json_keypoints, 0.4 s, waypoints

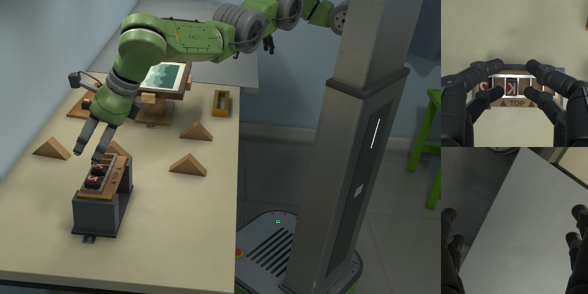R 364 -110 97, 0 -1 -100, 34 94 -1, 126, tips 18 -74 147, 18 74 147, -18 74 147, -18 -74 147. L 108 735 156, 31 27 -91, 63 -77 -1, 24, tips 18 20 146, 18 -20 147, -18 -20 146, -18 20 147. Base. Camera -592 1201 672, 54 -67 -52, -74 -66 9
{"right": {"points": [364.4, -108.9, 216.7, 339.5, -178.3, 97.1, 388.8, -40.8, 96.3], "thumb": [18.4, -73.8, 146.7], "index": [18.4, 73.6, 146.7], "middle": [-18.4, 73.7, 146.7], "ring": [-18.4, -73.7, 146.7]}, "left": {"points": [70.5, 703.1, 265.8, 121.6, 718.1, 155.9, 93.7, 752.2, 156.5], "thumb": [18.4, 20.1, 146.5], "index": [18.4, -20.0, 146.7], "middle": [-18.4, -20.3, 146.4], "ring": [-18.4, 20.2, 146.6]}, "base": [0.0, 0.0, 0.000]}

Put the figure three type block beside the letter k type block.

{"right": {"points": [365.0, -109.3, 216.4, 340.0, -178.6, 96.8, 389.4, -41.1, 96.0]}, "left": {"points": [191.2, 639.2, 287.1, 237.7, 632.2, 174.5, 224.0, 674.2, 174.9], "thumb": [18.4, 20.2, 146.4], "index": [18.4, -20.1, 146.6], "middle": [-18.4, -20.4, 146.3], "ring": [-18.4, 20.5, 146.5]}}
